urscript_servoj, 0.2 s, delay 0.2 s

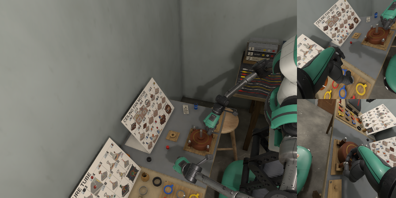R joints 29 44 -66 108 50 -45 -11, 349 -40 59, -1 1 -100, 41 91 0, 2, tips 15 34 107, 20 58 109, 6 45 62, -10 43 56, -22 42 51. L joints 73 87 -95 109 107 -35 -24, 402 319 187, -11 -14 -98, -83 56 1, 30, tips 16 -16 107, 16 -78 108, 6 -44 75, -10 -40 66, -22 -39 59. Torso joints 360. Base. Camera 238 836 1235, 37 -62 -70, -91 -39 -13
servoj([0.5128, 0.7679, -1.1490, 1.8889, 0.8772, -0.7786, -0.1870]) # right
rq_move(249) # right
set_thumb([0.015, 0.034, 0.107]) # right
set_index([0.020, 0.058, 0.109]) # right
set_middle([0.006, 0.045, 0.062]) # right
set_ring([-0.010, 0.043, 0.056]) # right
set_little([-0.022, 0.042, 0.051]) # right
servoj([1.2734, 1.5272, -1.6630, 1.9061, 1.8629, -0.6168, -0.4235]) # left
rq_move(175) # left
set_thumb([0.016, -0.016, 0.107]) # left
set_index([0.016, -0.078, 0.108]) # left
set_middle([0.006, -0.044, 0.075]) # left
set_ring([-0.010, -0.040, 0.066]) # left
set_little([-0.022, -0.039, 0.059]) # left
set_torso([0.360])
set_base([0.000, 0.000, 0.0000])

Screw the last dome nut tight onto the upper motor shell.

servoj([0.5142, 0.7814, -1.1390, 1.9143, 0.8757, -0.7927, -0.1683]) # right
rq_move(240) # right
set_thumb([0.015, 0.032, 0.107]) # right
set_index([0.019, 0.061, 0.109]) # right
set_middle([0.006, 0.044, 0.063]) # right
set_ring([-0.010, 0.042, 0.056]) # right
set_little([-0.021, 0.042, 0.051]) # right
servoj([1.2463, 1.3843, -1.6860, 1.8107, 1.6207, -0.4813, 0.0141]) # left
rq_move(198) # left
set_thumb([0.017, -0.021, 0.106]) # left
set_index([0.017, -0.073, 0.107]) # left
set_little([-0.021, -0.039, 0.059]) # left
set_base([0.000, 0.000, -0.0003])
